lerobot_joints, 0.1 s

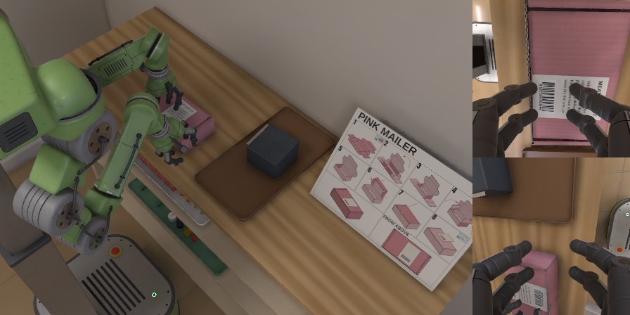R joints -16 -50 52 125 128 128 -34, 356 -145 998, 41 1 -91, -91 -2 -41, 44, tips 18 -30 147, 18 30 147, -18 30 147, -18 -30 147. L joints -25 -26 84 53 123 144 -30, 430 32 967, 0 0 -100, 100 3 0, 37, tips 18 29 148, 18 -24 146, -18 -24 147, -18 28 148. Torso joints 766. Base. Camera -137 -885 2110, 42 44 -80, 72 -69 0
{"right_j1.pos": -16.1, "right_j2.pos": -50.5, "right_j3.pos": 51.8, "right_j4.pos": 124.8, "right_j5.pos": 128.2, "right_j6.pos": 128.2, "right_j7.pos": -33.7, "right_grip.pos": 35, "right_thumb_x.pos": 18.5, "right_thumb_y.pos": -30.0, "right_thumb_z.pos": 146.8, "right_index_x.pos": 18.4, "right_index_y.pos": 30.1, "right_index_z.pos": 146.7, "right_middle_x.pos": -18.4, "right_middle_y.pos": 29.6, "right_middle_z.pos": 146.6, "right_ring_x.pos": -18.4, "right_ring_y.pos": -30.1, "right_ring_z.pos": 146.8, "left_j1.pos": -25.5, "left_j2.pos": -26.3, "left_j3.pos": 84.4, "left_j4.pos": 53.1, "left_j5.pos": 122.6, "left_j6.pos": 144.2, "left_j7.pos": -30.3, "left_grip.pos": 29, "left_thumb_x.pos": 18.3, "left_thumb_y.pos": 28.6, "left_thumb_z.pos": 147.6, "left_index_x.pos": 18.4, "left_index_y.pos": -24.4, "left_index_z.pos": 146.5, "left_middle_x.pos": -18.4, "left_middle_y.pos": -24.3, "left_middle_z.pos": 146.6, "left_ring_x.pos": -18.4, "left_ring_y.pos": 27.8, "left_ring_z.pos": 147.9, "t1.pos": 765.6, "forward.pos": 0.0, "left.pos": 0.0, "turn_left.pos": 0.0}

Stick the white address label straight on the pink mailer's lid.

{"right_j1.pos": -16.2, "right_j2.pos": -50.9, "right_j3.pos": 53.1, "right_j4.pos": 124.6, "right_j5.pos": 127.3, "right_j6.pos": 129.4, "right_j7.pos": -34.5, "right_grip.pos": 35, "right_thumb_x.pos": 18.5, "right_thumb_y.pos": -29.6, "right_thumb_z.pos": 146.8, "right_index_x.pos": 18.4, "right_index_y.pos": 30.2, "right_index_z.pos": 146.6, "right_middle_x.pos": -18.4, "right_middle_y.pos": 29.5, "right_middle_z.pos": 146.5, "right_ring_x.pos": -18.4, "right_ring_y.pos": -30.2, "right_ring_z.pos": 146.8, "left_j1.pos": -20.0, "left_j2.pos": -31.4, "left_j3.pos": 89.5, "left_j4.pos": 56.4, "left_j5.pos": 119.9, "left_j6.pos": 148.6, "left_j7.pos": -39.5, "left_grip.pos": 40, "left_thumb_x.pos": 18.3, "left_thumb_y.pos": 33.0, "left_thumb_z.pos": 147.4, "left_index_x.pos": 18.4, "left_index_y.pos": -33.4, "left_index_z.pos": 146.4, "left_middle_x.pos": -18.4, "left_middle_y.pos": -33.2, "left_middle_z.pos": 146.5, "left_ring_x.pos": -18.4, "left_ring_y.pos": 33.1, "left_ring_z.pos": 147.3, "t1.pos": 760.7, "forward.pos": 0.0, "left.pos": 0.0, "turn_left.pos": 0.0}
